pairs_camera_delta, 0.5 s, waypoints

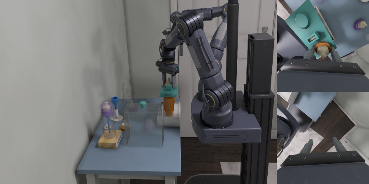R 243 -249 1857, 7 92 38, -61 -26 75, 70. L 170 -42 1614, 6 92 38, -69 -24 69, 52. Base. Camera 1571, -7 -92 -38

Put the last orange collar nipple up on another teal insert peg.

R: position x=+0 y=+0 z=+0 rotation rx=+0.3 ry=-0.2 rz=-0.4 | L: position x=-1 y=-9 z=-4 rotation rx=-0.3 ry=+0.2 rz=-0.4 grip=+16 | base forward=+0 left=+0 turn_left=+0.0
